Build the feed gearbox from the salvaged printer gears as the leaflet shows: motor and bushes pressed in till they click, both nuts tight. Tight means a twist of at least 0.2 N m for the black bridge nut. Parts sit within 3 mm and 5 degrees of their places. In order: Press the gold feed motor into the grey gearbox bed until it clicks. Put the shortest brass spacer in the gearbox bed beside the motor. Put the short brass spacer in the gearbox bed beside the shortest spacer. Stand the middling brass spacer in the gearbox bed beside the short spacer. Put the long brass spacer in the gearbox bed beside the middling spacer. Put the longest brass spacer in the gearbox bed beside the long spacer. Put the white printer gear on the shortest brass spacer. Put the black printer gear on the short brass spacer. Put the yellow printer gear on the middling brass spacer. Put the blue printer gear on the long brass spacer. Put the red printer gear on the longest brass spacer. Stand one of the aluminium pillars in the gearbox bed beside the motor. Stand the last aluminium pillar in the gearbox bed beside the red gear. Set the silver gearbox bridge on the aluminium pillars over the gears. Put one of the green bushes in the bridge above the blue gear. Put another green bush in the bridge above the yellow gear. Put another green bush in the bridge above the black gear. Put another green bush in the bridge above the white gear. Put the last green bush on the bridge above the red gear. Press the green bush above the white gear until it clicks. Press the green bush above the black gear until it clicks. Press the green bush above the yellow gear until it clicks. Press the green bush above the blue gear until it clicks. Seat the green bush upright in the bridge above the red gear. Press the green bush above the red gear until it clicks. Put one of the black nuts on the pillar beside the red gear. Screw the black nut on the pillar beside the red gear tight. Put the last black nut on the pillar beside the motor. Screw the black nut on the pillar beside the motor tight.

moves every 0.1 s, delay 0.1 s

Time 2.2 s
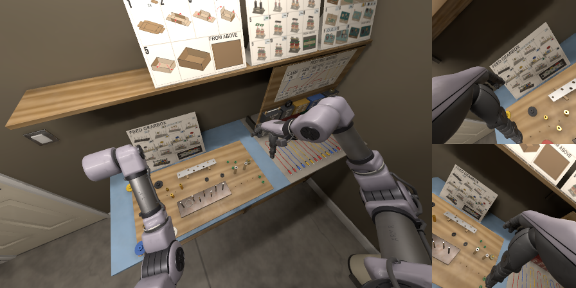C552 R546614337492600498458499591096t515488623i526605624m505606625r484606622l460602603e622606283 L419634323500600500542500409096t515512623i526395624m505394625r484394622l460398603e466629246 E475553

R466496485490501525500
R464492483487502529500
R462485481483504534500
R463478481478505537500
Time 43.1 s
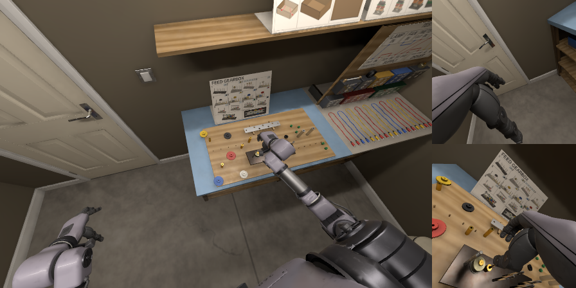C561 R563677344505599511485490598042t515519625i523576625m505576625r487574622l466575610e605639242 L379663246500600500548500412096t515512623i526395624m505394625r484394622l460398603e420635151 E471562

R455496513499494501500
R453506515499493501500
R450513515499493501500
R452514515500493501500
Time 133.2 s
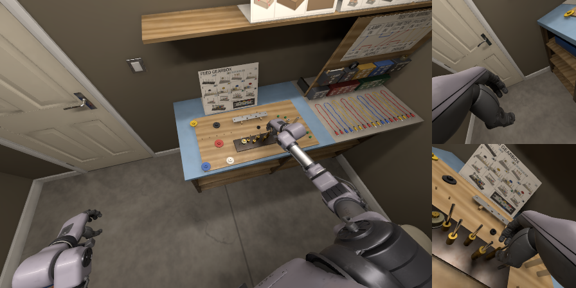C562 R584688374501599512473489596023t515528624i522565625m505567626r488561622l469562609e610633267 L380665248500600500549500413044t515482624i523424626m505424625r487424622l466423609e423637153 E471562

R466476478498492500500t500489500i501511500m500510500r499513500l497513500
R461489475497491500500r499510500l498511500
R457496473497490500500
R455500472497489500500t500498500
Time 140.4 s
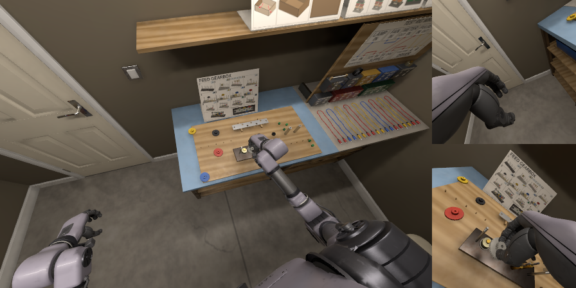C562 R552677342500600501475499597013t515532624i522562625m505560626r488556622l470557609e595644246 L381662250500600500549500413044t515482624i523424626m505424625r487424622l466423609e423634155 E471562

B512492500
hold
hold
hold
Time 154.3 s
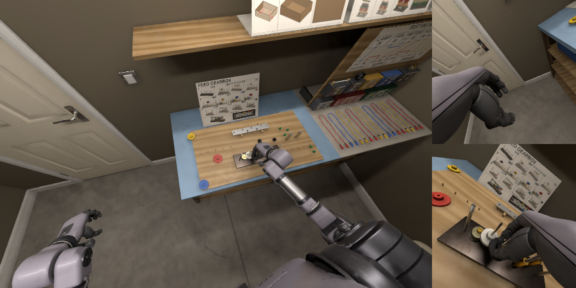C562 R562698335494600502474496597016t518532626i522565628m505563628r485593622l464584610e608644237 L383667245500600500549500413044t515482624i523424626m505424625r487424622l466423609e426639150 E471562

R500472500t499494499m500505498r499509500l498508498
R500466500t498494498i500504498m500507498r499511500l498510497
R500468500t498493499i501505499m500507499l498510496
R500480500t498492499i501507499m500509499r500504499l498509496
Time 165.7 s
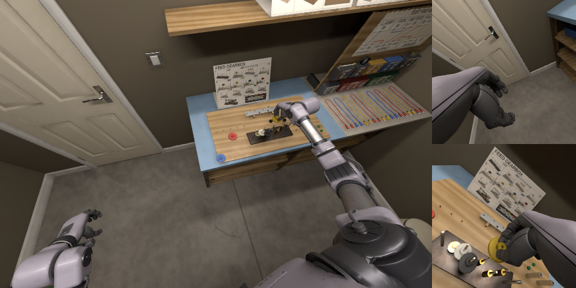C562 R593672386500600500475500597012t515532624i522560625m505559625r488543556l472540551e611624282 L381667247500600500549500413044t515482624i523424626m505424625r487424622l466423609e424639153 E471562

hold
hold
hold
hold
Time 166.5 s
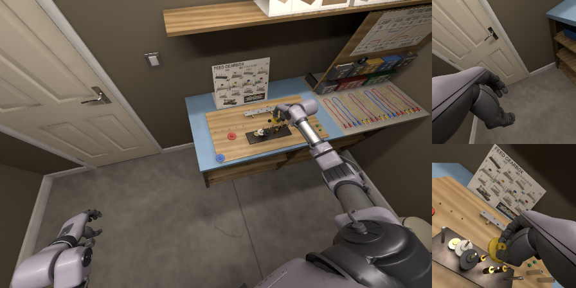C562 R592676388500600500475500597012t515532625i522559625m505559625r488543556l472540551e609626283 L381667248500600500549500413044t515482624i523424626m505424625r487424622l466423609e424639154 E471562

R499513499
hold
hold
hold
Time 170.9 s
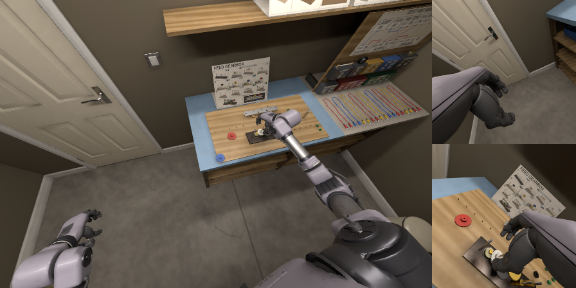C562 R566677372500600502459499591051t515514624i523579625m505580625r489540566l473538559e605635274 L381667248500600500549500413044t515482624i523424626m505424625r487424622l466423609e424639154 E471562

R455509475499492501500
R457515476500492500500
R456519475500492500500
R456519476499492500500
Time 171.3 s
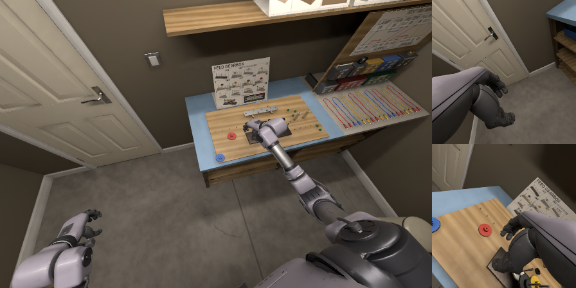C562 R547681362500600501449499586051t515514624i523579625m505580625r489540566l473538559e593644268 L381667248500600500549500413044t515482624i523424626m505424625r487424622l466423609e424639154 E471562

R457519476499492500500
R457519476500492500500
R458519476500492500500
R457518476499493500500
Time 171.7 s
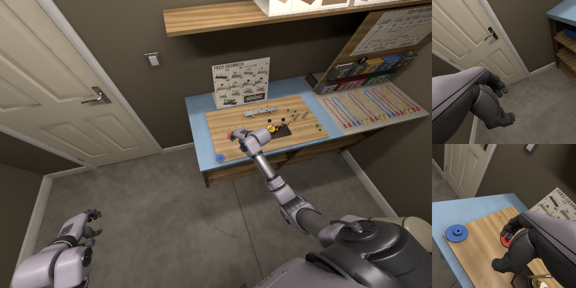C562 R529689351500600501440499580051t515514624i523579625m505580625r489540566l473538559e576651259 L381667248500600500549500413044t515482624i523424626m505424625r487424622l466423609e424639154 E471562

R457519476499493500500
R458518476500493500500
R465516480500493500500
R475511486500495500500
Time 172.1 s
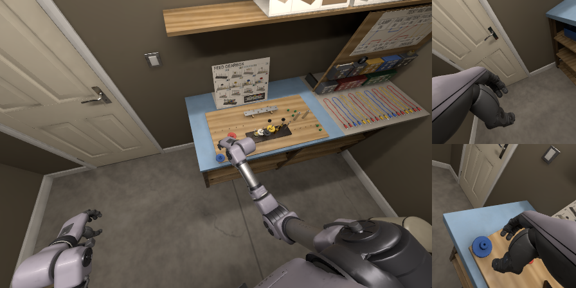C562 R512697342500600500432500573051t515514624i523579625m505580625r489540566l473538559e559654251 L381667248500600500549500413044t515482624i523424626m505424625r487424622l466423609e424639154 E471562

R487505493
hold
hold
hold
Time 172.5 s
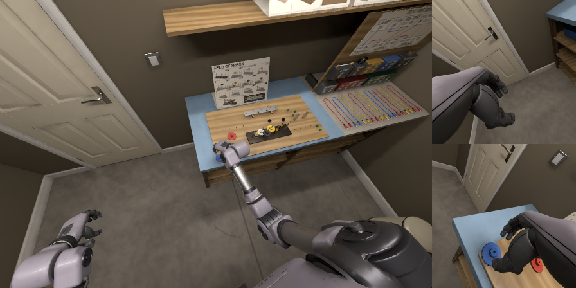C562 R507699339500600500429500571051t515514624i523579625m505580625r489540566l473538559e553654248 L381667248500600500549500413044t515482624i523424626m505424625r487424622l466423609e424639154 E471562

R500511501499500501500t500502500i500499500m500499500
R501521502t500506500i500495500m500495500
R501524502t500509500i499492500m500492500
R500520501t500505500i500495500m500496500
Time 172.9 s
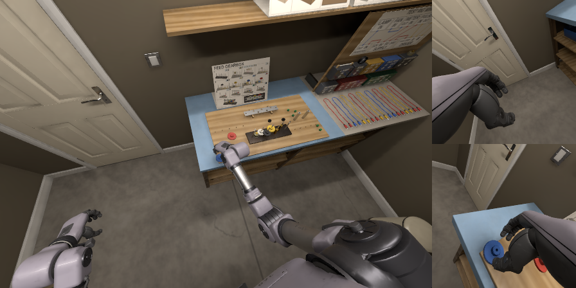C562 R507704339500600499429500571045t515517624i523577625m505577625r489540566l473538559e554654248 L381667248500600500549500413044t515482624i523424626m505424625r487424622l466423609e424639154 E471562

R499514500t500504500i500496500m500496500
R500508500t500503500i500497500m500496500
R500505500t500504499i500498500m500498500
Rt499500500
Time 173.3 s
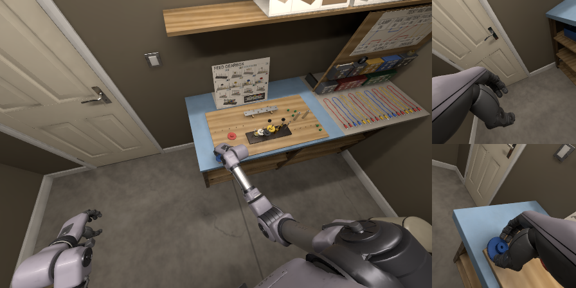C562 R507710340499600499429500571033t515522624i523571625m505571625r489540566l473538559e554654249 L381667248500600500549500413044t515482624i523424626m505424625r487424622l466423609e424639154 E471562

Rt500501500m500500501
Rt501508498i500496499m500496499r500500499l500500499
Rt500501500i500499500m500499500r500500501l500499500
Rt500504499i500498500m500497499r500500499l500500499
Rt500497501i500501501m500500501r500500501l500500501
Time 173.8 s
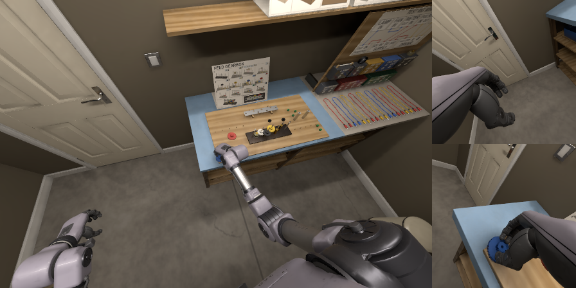C562 R507710340499600499429500571027t515527624i522569625m505569625r489540566l473537559e554654249 L381667248500600500549500413044t515482624i523424626m505424625r487424622l466423609e424639154 E471562

R500502500t500502501i500497501m500496501
R500504500i500496500
Rt500504501i499494500m500495500
R500503499500501500500t500505500i499494500
Rt500506500i500495500m500499500
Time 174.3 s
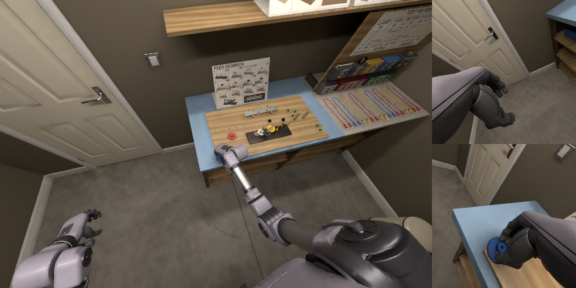C562 R507710340499600500429500571023t515527625i522565625m505566626r489540566l473538560e554654249 L381667248500600500549500413044t515482624i523424626m505424625r487424622l466423609e424639154 E471562

Rt500507500i499494500
Ri500498500m500502500
Rt500509499
Rt501511496i500494498m500495498r500500499l500500499
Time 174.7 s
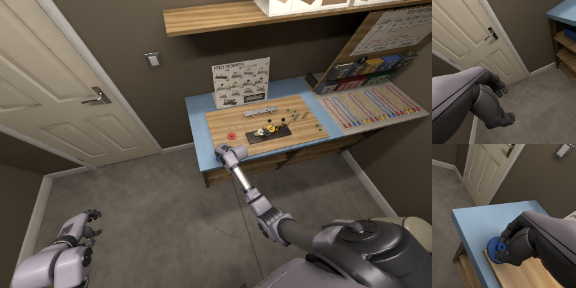C562 R507710340499600499430500572018t515529626i522561626m505564626r489540566l473538560e553654249 L381667248500600500549500413044t515482624i523424626m505424625r487424622l466423609e424639154 E471562

Rt502519493i499490496m500491496r500500497l500500497
R500502499t503523490i499485494m500488495
R501491499t503523491m500491496r500500497
R504479501i499486495m500491497r500500497l500500498
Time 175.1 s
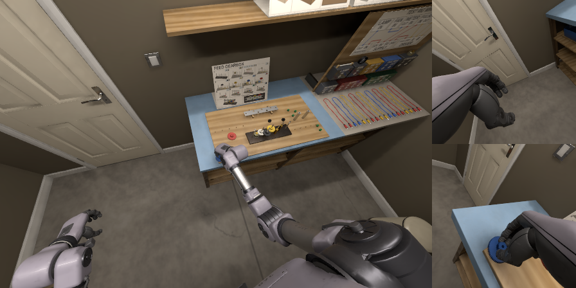C562 R507710340499600499430500572013t515533624i522560625m505562624r489540564l473538558e553654249 L381667248500600500549500413044t515482624i523424626m505424625r487424622l466423609e424639154 E471562

R514470507501502500500t503522492l500500498
R527471513500504500500r500500497l500500498
R537475518500506500500r500500497l500500498
R542477520500506500500
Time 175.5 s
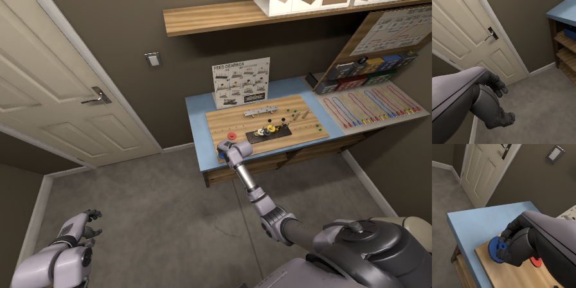C562 R513700342499600500432499573012t515533624i522560625m505561625r489540561l473538555e558654250 L381667248500600500549500413044t515482624i523424626m505424625r487424622l466423609e424638154 E471562

R543478520500507500500r500501497l500501498
R544479521499507500500
R542480521499507500500
R544479521500507500500r500501499l500501498
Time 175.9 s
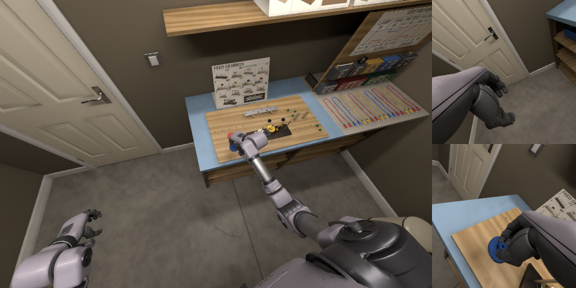C562 R530691350499600500439499580012t515533624i522560625m505561625r488541557l473538553e575652257 L381667248500600500549500413044t515482624i523424626m505424625r487424622l466423609e424638154 E471562

R543479520500506500500
R543479520500506500500
R543479521500507500500
R544481521500507500500
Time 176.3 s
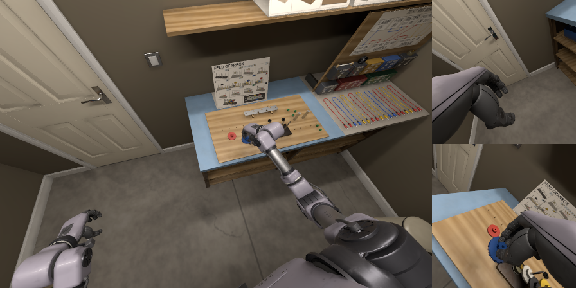C562 R548682359499600500447500585012t515533624i522560625m505561625r488542556l472539551e594645265 L381667248500600500549500413044t515482624i523424626m505424625r487424622l466423609e424638154 E471562

R545486521500507500500
R546491522500507500500
R546497522500508500500
R547500522501508500500
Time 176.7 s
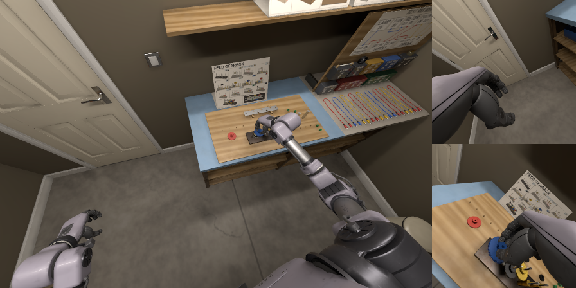C562 R566676368499600500456500590012t515533624i522560625m505561625r488542556l472539551e609633272 L381667248500600500549500413044t515482624i523424626m505424625r487424622l466423609e424638153 E471562

R548502522501508500500
R547504522500507499500
R545508522500507499500
R542512520500507500500
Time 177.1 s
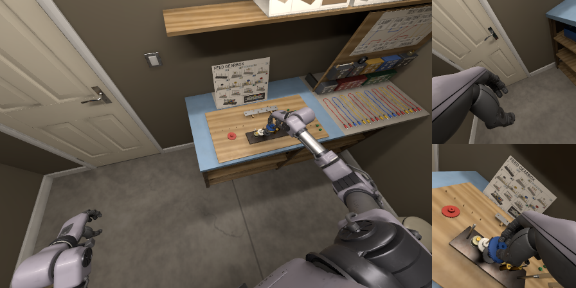C562 R586677377499600500466500594012t515533624i522560625m505561625r488542556l472539551e616625276 L381667248500600500549500413044t515482624i523424626m505424625r487424622l466423609e424638154 E471562

R535513516501506500500
R525512512501504500500
R512507506
R504503502500501499500
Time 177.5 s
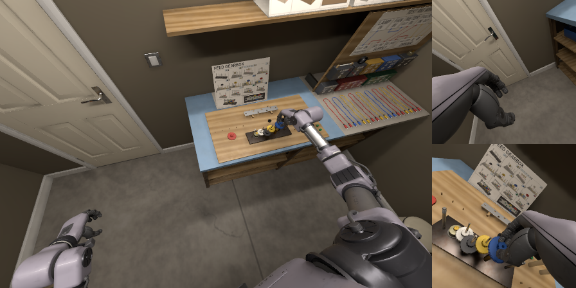C562 R600682384498600500474499596012t515533624i522560625m505561625r488542556l472539551e614623280 L381667248500600500549500413044t515482624i523424626m505424625r487424622l466423609e424639154 E471562

Rt504522492i499486495m500491496r500501499l500501500
hold
hold
R499502500
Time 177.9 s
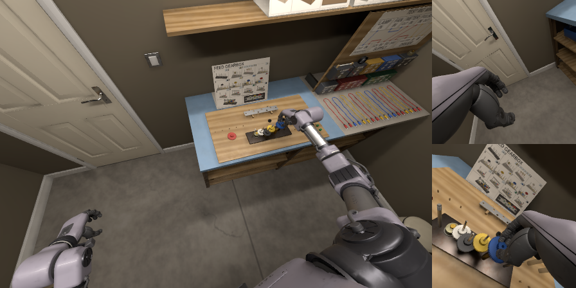C562 R601682385499600500475500597012t515533624i522560625m505561624r488543556l472540551e614623281 L381667248500600500549500413044t515482624i523424626m505424625r487424622l466423609e424639154 E471562

R498503499501500501500
R498504499
R500505499
R500505500
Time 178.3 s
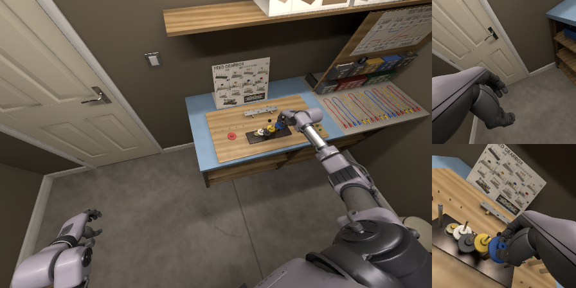C562 R601683384498600501475499597012t516533624i522560625m505561624r488543555l472540551e614624280 L381667248500600500549500413044t515482624i523424626m505424625r487424622l466423609e424639154 E471562

R499504500
R499503500
hold
hold
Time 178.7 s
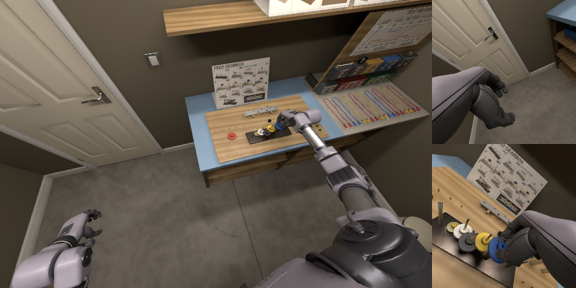C562 R601685385498600501475499597012t516533624i522560625m505561624r488543555l472540551e613625280 L381667248500600500549500413044t515482624i523424626m505424625r487424622l466423609e424639154 E471562

hold
R500507500
R500515500
R499520500
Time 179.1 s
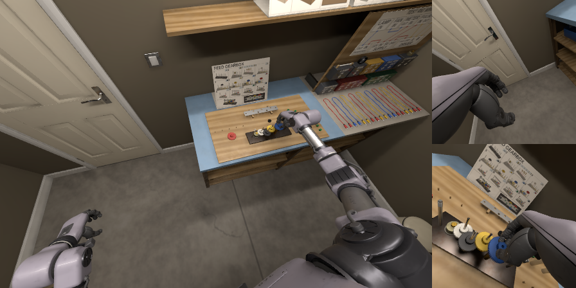C562 R601687385498600501475499597012t516533624i522560625m505561624r488543555l472540551e612625280 L381667248500600500549500413044t515482624i523424626m505424625r487424622l466423609e424639154 E471562

R499519500
R499513500
R499508499
hold
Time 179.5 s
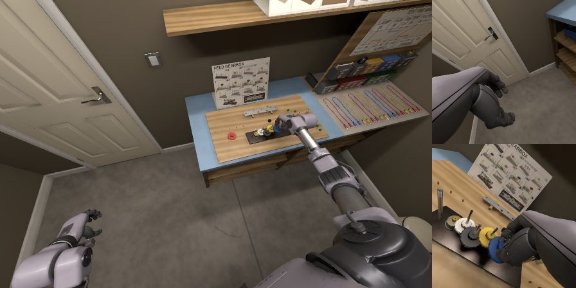C562 R601693385498600501475499597012t516533624i522560625m505561624r488543555l472540551e608628282 L381667248500600500549500413044t515482624i523424626m505424625r487424622l466423609e424639154 E471562

R500501500
hold
Rt501515496i499490497m500494498
R500500500t501511497i499493498m500496499
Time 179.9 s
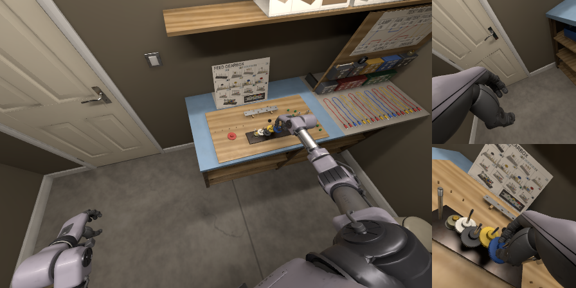C562 R601694385498600501475499597011t516533624i521559625m505561624r488543555l472540551e607628282 L381667248500600500549500413044t515482624i523424626m505424625r487424622l466423609e424639154 E471562

Rt500504499i500498499m500498499
R500501500t500500499i500501500m500500499
Ri500501500
R500500500t500499500i500501500m500501500
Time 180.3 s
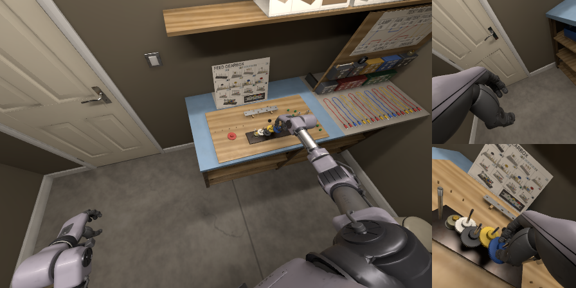C562 R601694385498600501475499597015t516531624i522560625m505562624r488543555l472540551e607628282 L381667248500600500549500413044t515482624i523424626m505424625r487424622l466423609e424639154 E471562

R500498500i500501500m500501500
R500495500t500497500i500503500m500503500
R500487500t500494500i501508500m500507500r500499503l500499502
R499478500t500491500i501511500m500510501r500499505l501498505
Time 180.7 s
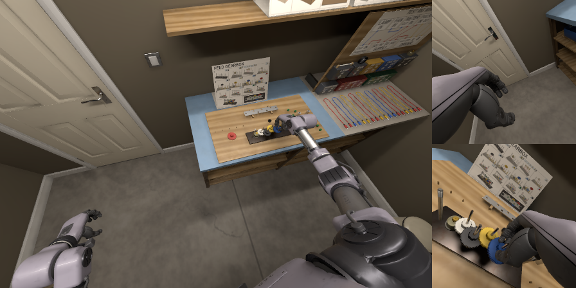C562 R601693385498600501475499597019t515529624i522562626m505564624r488543555l472540551e607628282 L381667248500600500549500413044t515482624i523424626m505424625r487424622l466423609e424639154 E471562

R494470499t500489500i501512500m500512501r500499506l501498506
R485468499t500489500i501512500m500512501r500499505l500499505
R470477498t500492500r500499505l500499504
R456487498m500504500r500499504
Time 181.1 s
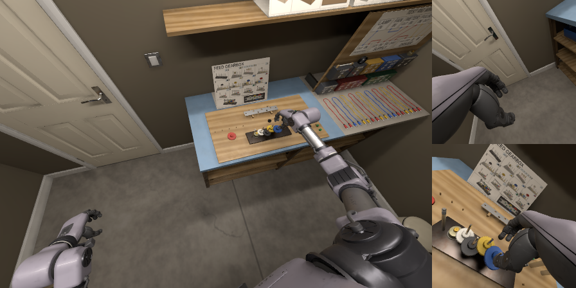C562 R597681384499600501475498597045t515517624i523577626m505579625r489541562l473538558e613625280 L381667248500600500549500413044t515482624i523424626m505424625r487424622l466423609e424639154 E471562

R448494497m500500499r500499503
R448495497m500499500
R449494497499499499500
R449495498
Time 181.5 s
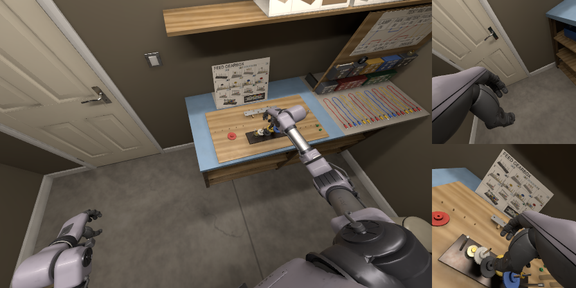C562 R576678383498600501475499597050t515514624i523580626m505580625r489540566l473537559e604632280 L381667248500600500549500413044t515482624i523424626m505424625r487424622l466423609e424639154 E471562

R449496498
R450500497500500500500
R453510497
R456520498
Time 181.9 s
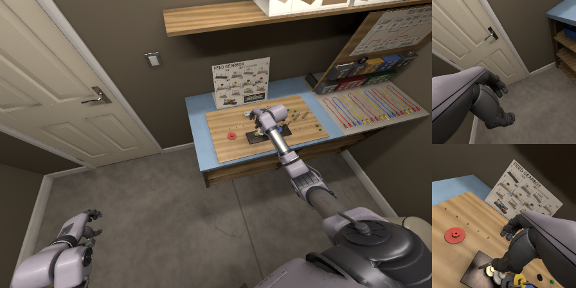C562 R556677382499600500474499597050t515514624i523580626m505580625r489540566l473537559e587639281 L381667248500600500549500413044t515482624i523424626m505424625r487424622l466423609e424639154 E471562

R460528498
R461531498
R462533497
R462532498
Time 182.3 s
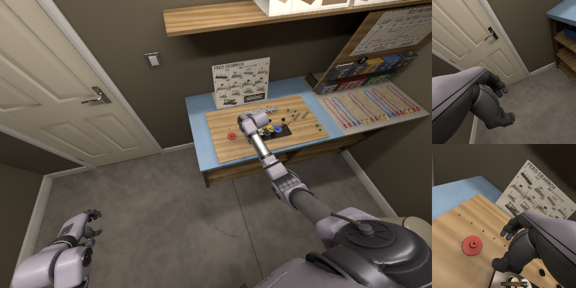C562 R539689381499600500474500597050t515514624i523580626m505580625r489540566l473537559e569643280 L381667248500600500549500413044t515482624i523424626m505424625r487424622l466423609e424639154 E471562

R470526498500501499500
R478519499
R488511499
hold
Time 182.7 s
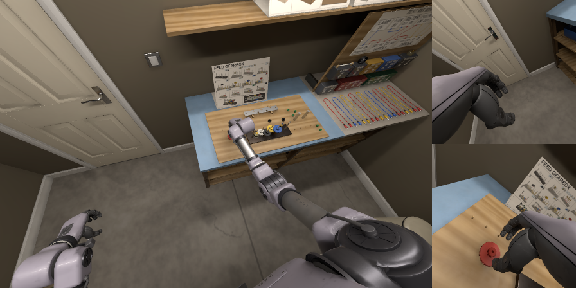C562 R527699380500600500475500597050t515514624i523580626m505580625r489540566l473537559e556643279 L381667248500600500549500413044t515482624i523424626m505424625r487424622l466423609e424639154 E471562

hold
hold
R501510500t500502500i500498500m500498500
R501520501t500505500i499495500m500495500
